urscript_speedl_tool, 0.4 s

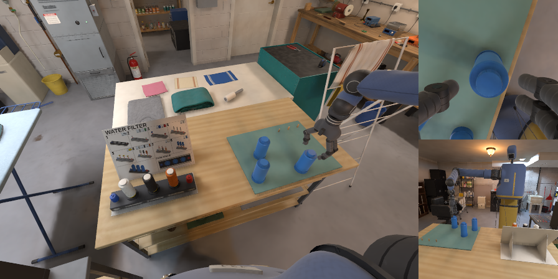R 522 688 556, 0 100 0, 48 -1 -88, 76, tips 0 -50 177, 15 48 178, -15 48 178. Head -9 48. Camera 878, 0 74 67, 100 1 0

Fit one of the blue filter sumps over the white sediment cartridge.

speedl(in_tool([-0.003, -0.001, 0.092, 0.00, 0.00, 0.00]), a=5)
rq_move(127)
set_thumb([0.000, 0.000, 0.000])
set_index([0.000, 0.000, 0.000])
set_middle([0.000, 0.000, 0.000])
set_head([0.00, 0.00])
